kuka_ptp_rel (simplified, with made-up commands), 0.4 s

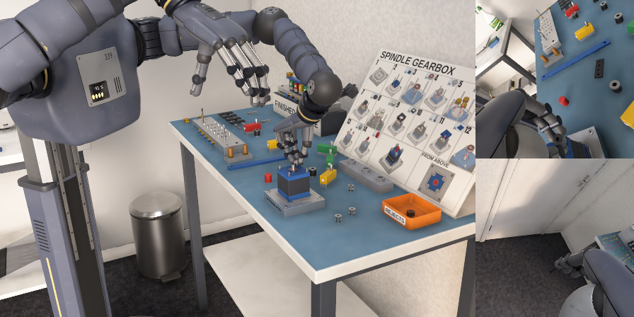R joints 100 43 -67 102 -108 97 -126, 560 -182 383, 0 0 -100, 100 0 0, 96, tips 15 -12 123, 21 106 124, 4 106 125, -13 107 122, -28 104 102. L joints 95 29 -113 78 112 -106 -160, 496 227 108, -1 -1 -100, 90 -44 0, 7, tips 15 -35 124, 24 -57 125, 6 -57 125, -10 -43 56, -22 -42 51. Torso joints 742. Base. Camera 939 -806 575, -47 80 -38, 87 49 -5

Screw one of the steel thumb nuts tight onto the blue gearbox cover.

R: PTP_REL {A1 -0.25, A2 -0.01, A3 -0.16, A4 0.10, A5 -0.21, A6 -0.22, A7 0.12}
L: PTP_REL {A1 -0.61, A2 1.41, A3 0.40, A4 -3.32, A5 6.14, A6 2.10, A7 10.08}
L: GRIP(12.0)
L: SET_thumb({thumb_x 1.2, thumb_y 13.8, thumb_z 3.8})
L: SET_index({index_x 1.5, index_y -8.1, index_z 2.1})
L: SET_middle({middle_x 0.1, middle_y -6.8, middle_z 2.2})
SET_torso({t1 2.4})
